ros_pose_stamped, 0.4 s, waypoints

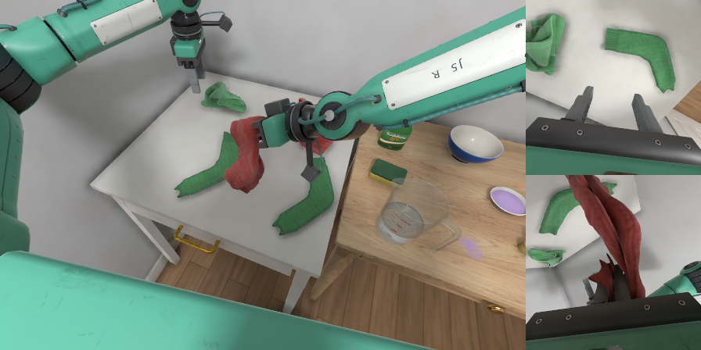R 497 134 1025, 22 84 -50, -86 41 30, 4. L 701 320 992, 0 1 -100, -99 -17 0, 59. Base. Head 12 52. Camera 129 17 1375, 60 13 -79, 21 -98 0
right_pose: {position: {x: 0.4974, y: 0.1345, z: 1.0250}, orientation: {x: -0.400, y: 0.767, z: 0.371, w: 0.338}}
right_gripper: {position: 0.0041}
left_pose: {position: {x: 0.7010, y: 0.3202, z: 0.9923}, orientation: {x: -0.764, y: 0.645, z: 0.004, w: 0.002}}
left_gripper: {position: 0.0595}
base: {forward: 0.0000, left: 0.0000, turn_left: 0.000}
head: {pan: 0.210, tilt: 0.909}

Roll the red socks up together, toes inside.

right_pose: {position: {x: 0.4936, y: 0.1308, z: 1.0350}, orientation: {x: -0.612, y: 0.606, z: 0.256, w: 0.439}}
right_gripper: {position: 0.0050}
